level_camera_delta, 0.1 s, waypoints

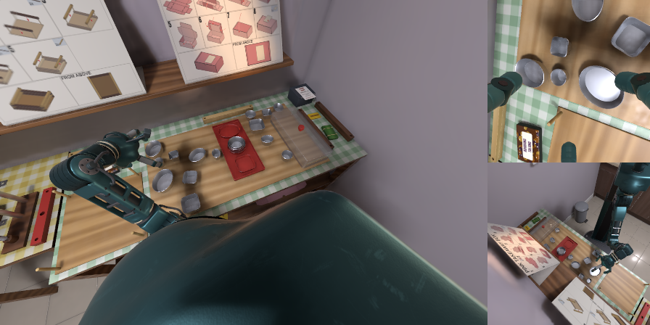R -358 486 323, -2 91 42, 4 42 -90, 106, tips 0 -62 152, 53 31 152, -53 31 153. Base. Head -42 59. Camera 703, 0 85 52, 100 0 0

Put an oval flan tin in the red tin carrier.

R500529500500500500500t500500500i499500500m500500500 B500500500
